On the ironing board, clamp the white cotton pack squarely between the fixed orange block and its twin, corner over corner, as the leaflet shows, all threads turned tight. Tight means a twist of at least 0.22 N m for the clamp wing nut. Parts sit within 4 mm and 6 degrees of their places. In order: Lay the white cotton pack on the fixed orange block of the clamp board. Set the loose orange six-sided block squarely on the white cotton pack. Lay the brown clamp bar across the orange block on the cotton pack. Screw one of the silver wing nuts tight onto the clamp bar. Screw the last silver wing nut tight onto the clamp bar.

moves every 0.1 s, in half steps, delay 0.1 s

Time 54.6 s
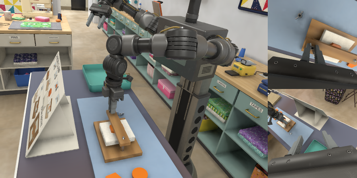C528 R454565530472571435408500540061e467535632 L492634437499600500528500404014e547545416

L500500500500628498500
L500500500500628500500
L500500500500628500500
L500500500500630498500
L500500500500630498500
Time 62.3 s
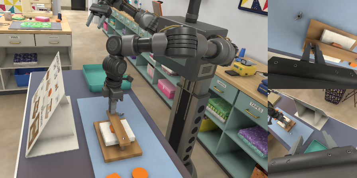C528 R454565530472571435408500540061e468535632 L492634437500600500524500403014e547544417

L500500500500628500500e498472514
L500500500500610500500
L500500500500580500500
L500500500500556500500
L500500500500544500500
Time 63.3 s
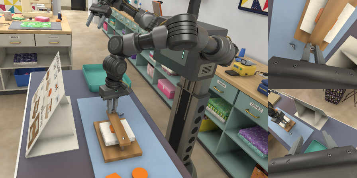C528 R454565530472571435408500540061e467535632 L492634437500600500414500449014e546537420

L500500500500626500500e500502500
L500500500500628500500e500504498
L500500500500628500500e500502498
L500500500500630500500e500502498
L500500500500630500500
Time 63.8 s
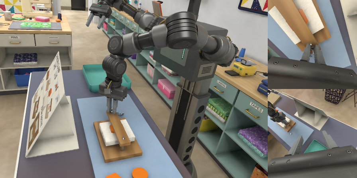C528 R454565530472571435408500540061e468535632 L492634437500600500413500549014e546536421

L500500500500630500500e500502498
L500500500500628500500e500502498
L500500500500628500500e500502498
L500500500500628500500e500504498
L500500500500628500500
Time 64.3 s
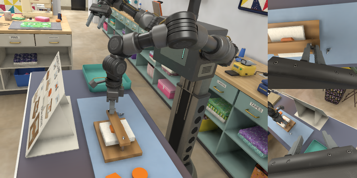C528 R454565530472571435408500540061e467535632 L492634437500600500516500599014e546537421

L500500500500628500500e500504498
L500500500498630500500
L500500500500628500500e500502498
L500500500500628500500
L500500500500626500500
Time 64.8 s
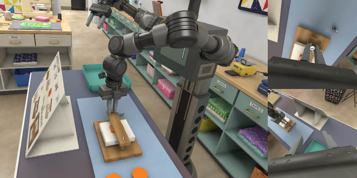C528 R454565530472571435408500540061e468535632 L492634437500600500592500540014e546536421

L500500500498628500500
L500500500498628500500
L500500500500602498500
L500500500500554498500
hold
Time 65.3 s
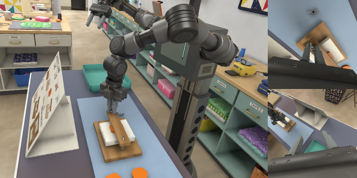C528 R454565530472571435408500540061e467535632 L492634437500600500580501440014e546531424

hold
hold
L500500500500488500533
L500500500500472500500
L500500500500438500500
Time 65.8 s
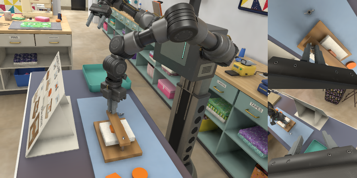C528 R454565530472571435408500540061e467535632 L492634437500600500577500436014e546531425

L500500500500406502500
L502500498500386502500
L502500498500384500500
L500500498500382500500
L500500500500384500500
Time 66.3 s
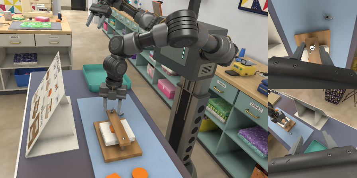C528 R454565530472571435408500540061e467535632 L493634437500600500598500518047e546537420

L500500500500384500500
L500500500500382500500
L500500500500382502500e502520490
L502500500500382502500
L502500500500384500500
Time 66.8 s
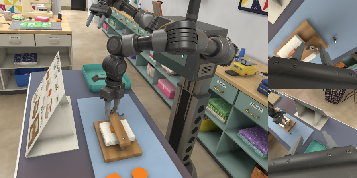C528 R454565530472571435408500540061e467535632 L492634437500600500546500589047e547542418

L500500500500382500500e498508498
L500500500500382500500
L500500500500390500500e500498500
L502500500500428500500
L500498500500470500500
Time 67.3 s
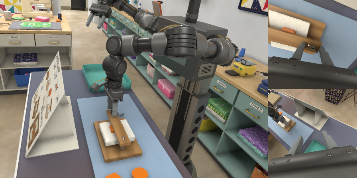C528 R454565530472571435408500540061e467535632 L493634437500600500450500587047e547545416

hold
hold
L500500500500502500460
L500500500500500500460
L500500500500500500460
L500500500500500500460
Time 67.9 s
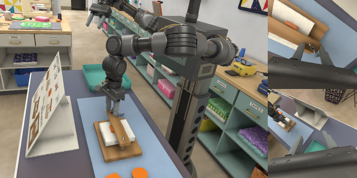C528 R454565530472571435408500540061e467535632 L492634437501600500439500579039e547545417

L500500500500500500469
hold
hold
hold
L502500500500508500500
L502500500500542500500
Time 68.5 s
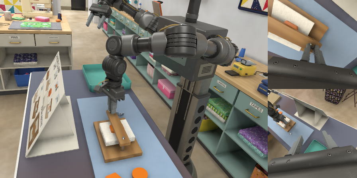C528 R454565530472571435408500540061e467535632 L492634437500600500439500580014e547545417

L502500500500578500500
L502500500498600500500
L502500500498606500500e500474512
L502500500500606500500
L502500500500602500500
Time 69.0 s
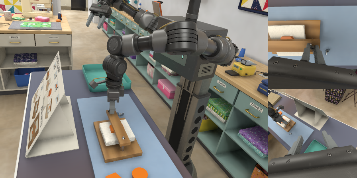C528 R454565530472571435408500540061e467535632 L492634437500600500497500600014e547541418

L502500500500584500500
L502500500498566500500
L500500500498554500500
L500500500500550498500
L500500500500550498500
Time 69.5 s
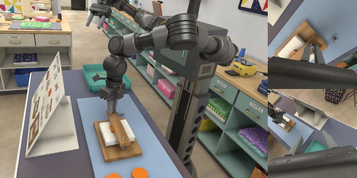C528 R454565530472571435408500540061e467535632 L492634437499600500561500579014e547537420

L502500498500550500500e500500500
L502500498500550500500
L502500498500550500500
L500500500498550500500e500496502
L500500500498550500500e500508496
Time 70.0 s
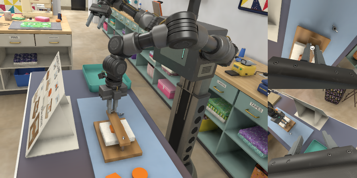C528 R454565530472571435408500540061e468535632 L492634437500600500589500546014e546536421

L500500500500550500500
L500500500500550500500
L500500500500538500500
L500500500500492500500
hold
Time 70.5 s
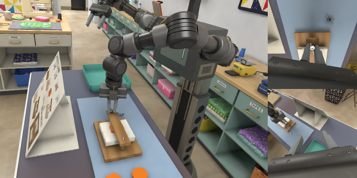C528 R454565530472571435408500540061e468535632 L492634437500600500600500509014e546536421

hold
hold
hold
L500500500500508500500
L500500500500518500500
L500500500500526500500
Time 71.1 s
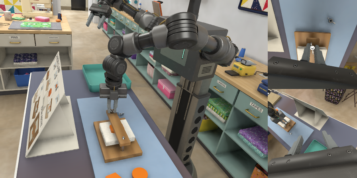C528 R454565530472571435408500540061e468535632 L492634437500600500599500516014e546537421

L500500500500526500500
L500500500500520500500
hold
hold
hold
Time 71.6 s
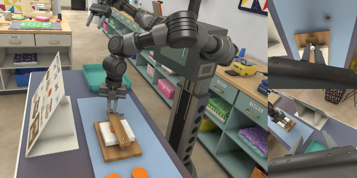C528 R454565530472571435408500540061e467535632 L492634437500600500600500502014e546536421

L500500500500504500533
hold
hold
hold
hold
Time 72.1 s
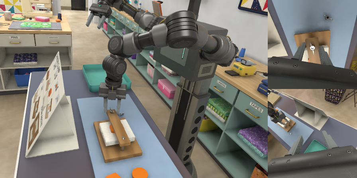C528 R454565530472571435408500540061e468535632 L492634437500600500600500500047e546536421

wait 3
L500496500
L500488500
L502476502500496500500
L502462504500492500500
L504458510500482500500
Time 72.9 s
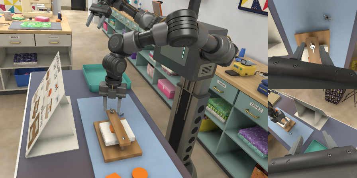C528 R454565530472571435408500540061e468535632 L492632437500600500600500500047e547534421

L506458520502468500500
L509472534502448498500
L509484550502430496500
L511500562500418496500
L511510568498414496500
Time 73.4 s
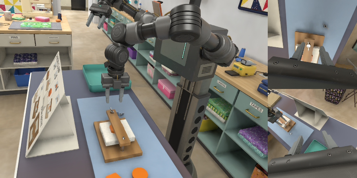C528 R454565530472571435408500540061e468535632 L494624443501600501594499535047e548531422

L515528566498410496500
L519550556498410498500e478544502
L523570541498416502500e484552492
L525578525498426504500
L524570513498442504500
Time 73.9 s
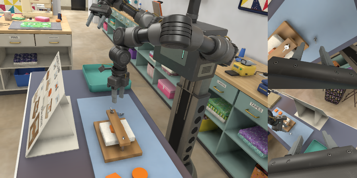C528 R454565530472571435408500540061e468535632 L499635459502600500539499592047e542543423

L518552508498458504500
L510528504500476502500
L504512504
L500502500500498500500
hold
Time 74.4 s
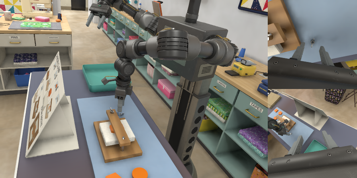C528 R454565530472571435408500540061e468535632 L502644460500600500514500599047e541549421

hold
L500504500500502500484
L500512500
L502524500
L502532500500502500500
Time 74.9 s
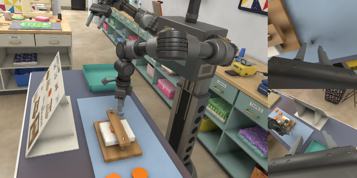C528 R454565530472571435408500540061e468535632 L501645460500600500515500599031e541551421

L500538500
L500536500500502500500
L500528500
L500518500
hold
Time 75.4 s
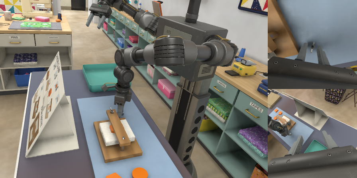C528 R454565530472571435408500540061e468535632 L502653460500600500516500599031e540556422

hold
hold
L500500500500502500469
hold
L500500500500500500500
hold
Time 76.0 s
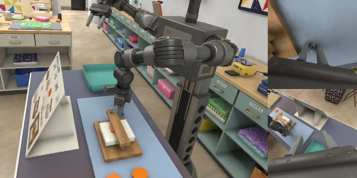C528 R454565530472571435408500540061e468535632 L501654460500600500517500599018e539557422

hold
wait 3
L502496500
L502486500
L500470500
L500442500
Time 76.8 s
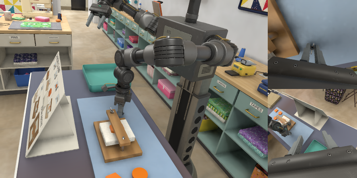C528 R454565530472571435408500540061e468535632 L502653460500600500516500599015e540556421

L500416498500498500500
L502404490500484500500
L502406480500466500500e530420497
L505426462500440500500e534430491
L505446446500418500500e536456481
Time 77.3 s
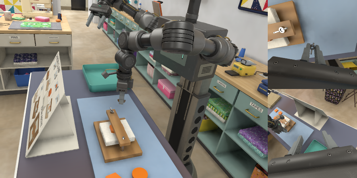C528 R454565530472571435408500540061e468535632 L502632457500600500501500600015e544542420

L507466432500398500500e539478471
L508474424500388500500e539482471
L508480420500380500500e539490467
L508482422500380500500e537486473
L508484424500380500500e535490475
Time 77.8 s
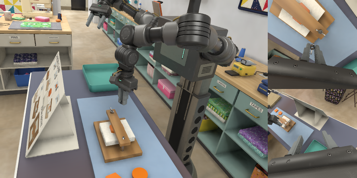C528 R454565530472571435408500540061e467535632 L504624438500600500415500552015e556534412

L508484422500380500500e533498475
L508492422500380500500e530498479
L508500422500380500500e526502481
L508508422498380500500e523516476
L510514422498380500500e521530472
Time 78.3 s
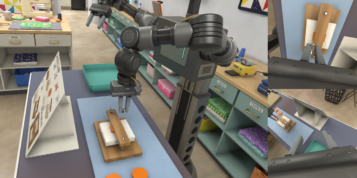C528 R454565530472571435408500540061e468536632 L505622420500600501407500462015e562534408

L510520424500380500500e516520480
L508522424500382500500e514516484
L506518430498392502500
L505516440498408502500
L505510458500432500500
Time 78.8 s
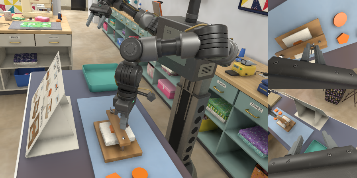C528 R454565530472571435408500540061e468535632 L507627402500600500481500402015e566540403

L505506472500458500500
L502502488500478500500
hold
hold
hold
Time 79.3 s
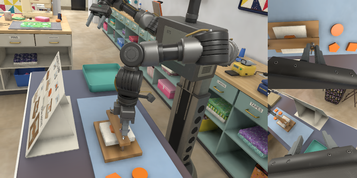C528 R454565530472571435408500540061e468535632 L508628397500600500509500400015e567543401

hold
L498506500
L496520502
L496524504
L498518504
L500508502
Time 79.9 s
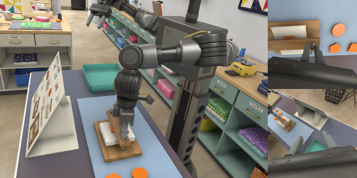C528 R454565530472571435408500540061e468535632 L507631397500600500508500400015e566545401

L502504500
L500504500500524500500
L500504500500564500500
L500504500500596500500
L500504500500608500500
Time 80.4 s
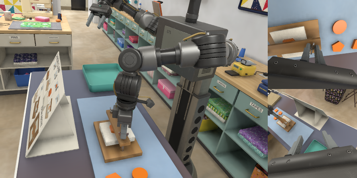C528 R454565530472571435408500540061e468535632 L507633398500600500481500402015e565545401

L500506500500610500500
L500506498500610500500
L498506498500610500500
L498506498498610500500
L498506498498610500500
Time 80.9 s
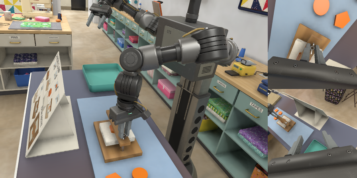C528 R454565530472571435408500540061e468535632 L507633398500600501413500450015e565542402

L498506498500610500500
L498504498500612498500
L498504498500612500500
L498506498500612500500
L498506498500610500500
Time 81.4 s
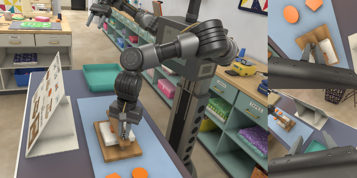C528 R454565530472571435408500540061e467535632 L507633398500600500409500542015e564537405

L498506498500612500500
L498504498500610498500
L498504498500612500500
L498506498500610500500
L498506498500610500500
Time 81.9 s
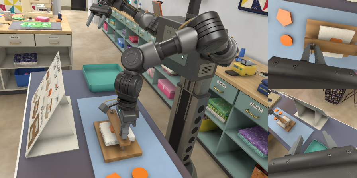C528 R454565530472571435408500540061e467535632 L507633398500600500492500600015e562532408

L498506498500610500500
L498504498500610500500
L498504498500610500500
L498506498500612500500
L498506500500610498500
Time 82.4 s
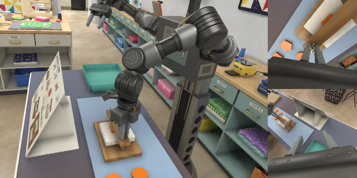C528 R454565530472571435408500540061e467535632 L507633398500600500577500564015e562530409

L498506500500610498500
L498504500500596500500
L498504500500556500500
L498504500500520500500
hold
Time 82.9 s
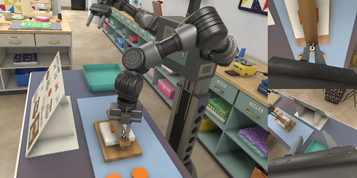C528 R454565530472571435408500540061e467535632 L507633397500600499600500499014e562530409

hold
L500500500500500500500
hold
hold
hold
L498500500500498500533
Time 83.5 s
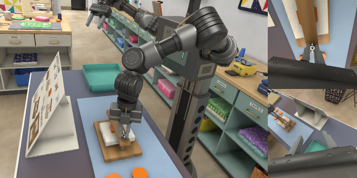C528 R454565530472571435408500540061e468535632 L507633397500600499600500497014e562530409

L498502502502486500500e502512492
L498504502502470500500e508524482
L498506502502434502500e515552464
L500504498500400500500e519566458
L504502498500380500500
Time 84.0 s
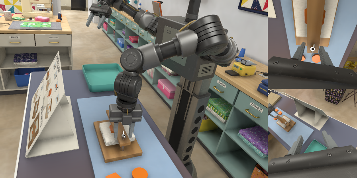C528 R454565530472571435408500540061e468535632 L507633398500600500596500527047e563535406

L502500498500376500500
L500500500500376500500
L500500500500376500500
L500500500500376500500e502516494
L502500498500374500500e502504498
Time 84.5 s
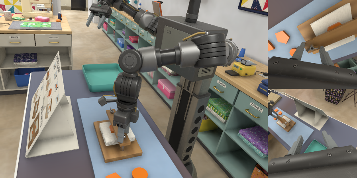C528 R454565530472571435408500540061e467535632 L507633397500600500523500597047e565545401

L502500500500374500500
L500500500500376502500e502502498
L500500500500376502500e502500498
L500500500500376500500e498496502
L500500500500376500500e498504500
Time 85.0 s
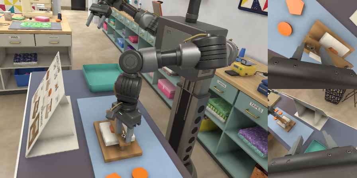C528 R454565530472571435408500540061e468535632 L507634397500600500425499566047e566547400

L500500500500376500500e498504500
L500500500500376500500e502498500
L500500500500376500500e498498502
L500500502500376500500e500496502
L500498500500376502500
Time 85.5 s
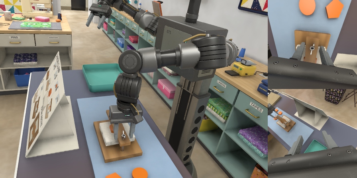C528 R454565530472571435408500540061e468535632 L507634397500600500410500456047e566547400

L500498500500376502500e500498500
L502500500500376500500e498496502
L500500500500376500500e496494504
L500500500500376500500e500502500
L500500500500376500500e500496502
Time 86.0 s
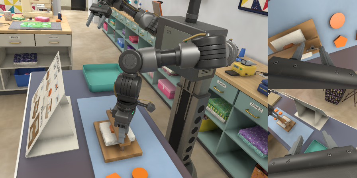C528 R454565530472571435408500540061e468535632 L507634397500600500485500401047e566546400

L502500500500376500500
L500500500500374502500e500504498
L500500500500384502500e502502498
L500500500500424500500
L502500500500468500500
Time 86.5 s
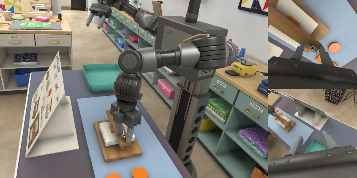C528 R454565530472571435408500540061e467535632 L507634397500600500579499439047e565547400

hold
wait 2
L500500500500500500460
L500500502500500500460
L500500502500500500460
hold
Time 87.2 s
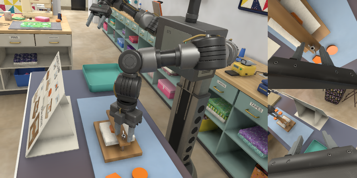C528 R454565530472571435408500540061e467535632 L507634397500600499581500441047e566547400

hold
hold
L500500500500500500466
hold
hold
